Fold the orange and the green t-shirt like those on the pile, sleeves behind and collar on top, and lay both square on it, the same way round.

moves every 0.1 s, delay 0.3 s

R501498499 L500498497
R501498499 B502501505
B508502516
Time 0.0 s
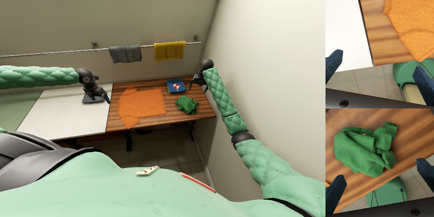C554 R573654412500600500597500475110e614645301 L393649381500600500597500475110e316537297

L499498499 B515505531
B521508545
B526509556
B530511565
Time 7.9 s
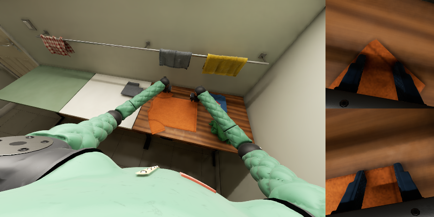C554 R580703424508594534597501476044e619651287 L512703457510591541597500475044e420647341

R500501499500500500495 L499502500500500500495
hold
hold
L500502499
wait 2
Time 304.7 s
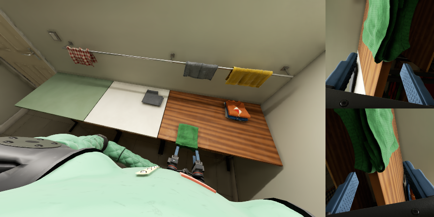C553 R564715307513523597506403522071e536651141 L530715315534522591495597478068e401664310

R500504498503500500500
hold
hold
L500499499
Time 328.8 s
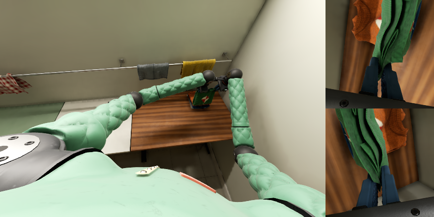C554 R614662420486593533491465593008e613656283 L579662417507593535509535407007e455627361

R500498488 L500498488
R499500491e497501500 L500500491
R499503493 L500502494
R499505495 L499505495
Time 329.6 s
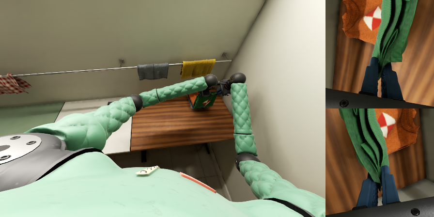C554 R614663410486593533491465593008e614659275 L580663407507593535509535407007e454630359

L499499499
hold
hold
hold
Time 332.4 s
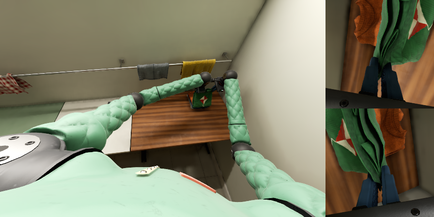C554 R613671429486593533491465593008e610654288 L578671426507593536509535407007e456627360

R497510515 L496511515502500500500
R497510515502500500500 L497510515502500500500
R498511513502500499500 L497511513
R497512511 L497511511501500500500
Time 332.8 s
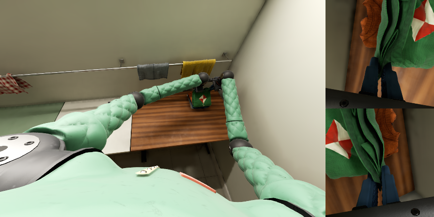C554 R612676436486592535491463593008e608652292 L578676433507592538509537408007e457626361

R497510510501500500500 L497511510
R497509510 L498510509
R498510509 L498510508
R498510507499500500500 L498510507
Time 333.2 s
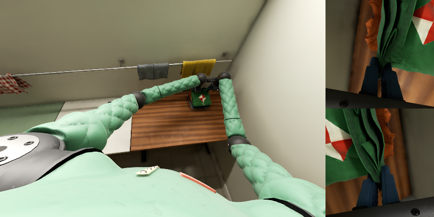C554 R611682442486592537491462592008e606650296 L577682439506592539508539408007e459626361

R499510506 L498510507499500499500
R498509506499500499500 L498510506
R498509505498500499500 L498510505497500499500
R498509505496500499500 L497510505496500500500
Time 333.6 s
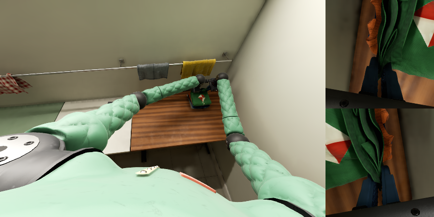C554 R611687446486592536491462592008e604649299 L577687443507592539508538408007e461626360

R498509504495500499500 L498508504496500500500
R498506502496500499500 L499506502496499499500
R499502500498500500500
L499499499
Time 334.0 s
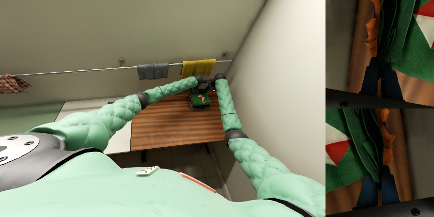C554 R610692449486594532491466594008e603646303 L576692446507594535509534406007e464626360

hold
hold
hold
hold
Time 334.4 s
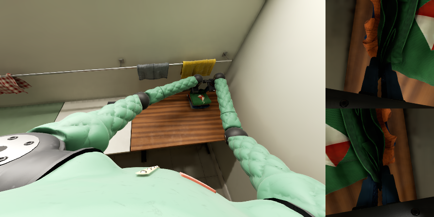C554 R610694449486594530491469595008e602644306 L576694446507594532510531406007e466626359

hold
hold
hold
hold
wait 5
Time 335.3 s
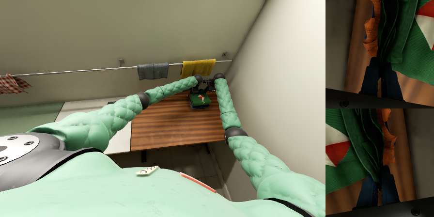C554 R610694449486594530491469595008e602644306 L576694446507594532510531406007e466626359

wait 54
R499497501500500500506 L498497500500500500507
R499496502500500500519 L498496502500500500520
R499495503 L498495504
R498495504500500499527 L499495504500500500512
R498495505 L499495505
R498495505501500500505 L498495505501500500505
R498495505 L498495505
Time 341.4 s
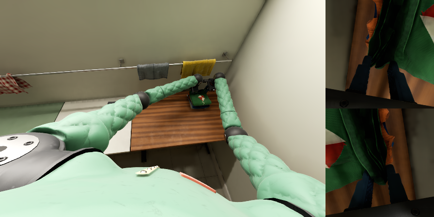C554 R610693450486594530491469595027e602643307 L576693447507594532509531406027e466625360

R498495504501500500500 L498495504501500500500
R498494504503500500500 L498494504503500500500
R498494504504500500500 L497495505504500500500
R498496505505500501500 L498496505505500500500
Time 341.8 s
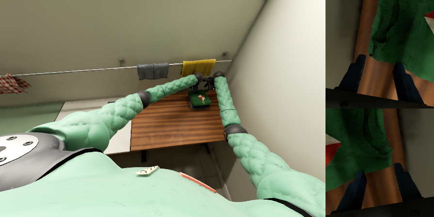C554 R610692453487594531491468594044e602641309 L576692450507594533509532406044e467624360

R498498506505500501500 L498498506505500501500
R498500507505500500500 L498500506505500501500
R498500507505500500500 L498500507505501500500
R498501507505500500500 L498501507505500500500
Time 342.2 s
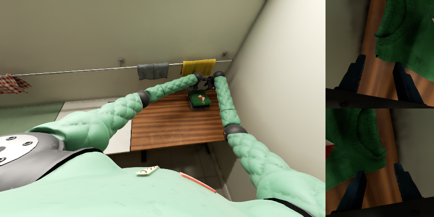C554 R610690455486593535491463593044e601641309 L576690452507592538509537408044e466623361

R498502506505500501500 L498502507505500500500
R498503506505500501500e490492512 L498503505504500500500
R498504505504500500500 L498504505504500501500
R497504505504500500500 L498505504504500501500
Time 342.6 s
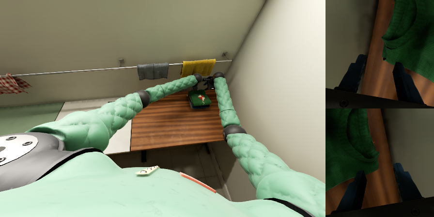C554 R610691459486590542491457590044e600642309 L575691456506589544509544410044e467623361

R499505503504500500500 L498506503504500500500
R499505502 L499506502
R499505502502500500500 L499505501502500500500
R499505501 L499505501
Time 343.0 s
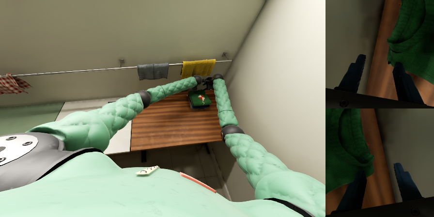C554 R609694462485587547492451587044e598643309 L575694458505587550508549413044e468624360

R499506499 L498506500
R499504499 L499504499
R498502499 L499502498
R498500499 L499500498
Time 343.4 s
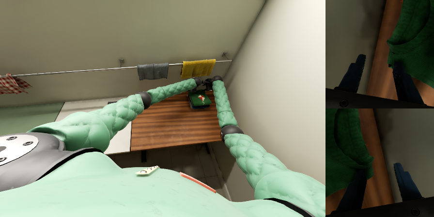C554 R609698463485585550492449585044e597643309 L575698460505585552508552415044e469625359

R499499498
L499498499
hold
hold
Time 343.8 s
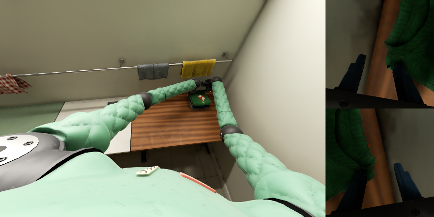C554 R609700463485585550492448585044e597643309 L575700459505585552508552415044e470625359

hold
R499494498 L499494498
R499490496 L499490496
R499485493 L499486493
R500483491 L499483491e504494504
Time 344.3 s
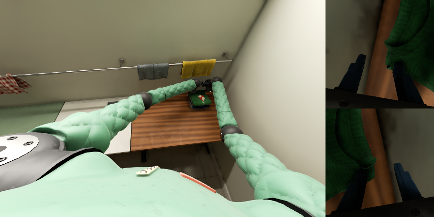C554 R609700463485585550492449585044e597643309 L575700459505585552508552415044e470625359

R501481490 L499481490
R502481488500500500503 L499481488499500500503
R502480486499500500500 L499482485
R503480484499500500503 L498480483499500500506
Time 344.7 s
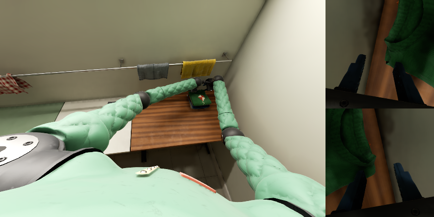C554 R609694460485585550492448585044e598645306 L575694457505585552508552415044e467625360

R503480482 L497480482
R504481481499500500503 L498481481499500500503
R505480480498500500500 L497480479498500499500
R507481478496500500503 L496480477497500499503
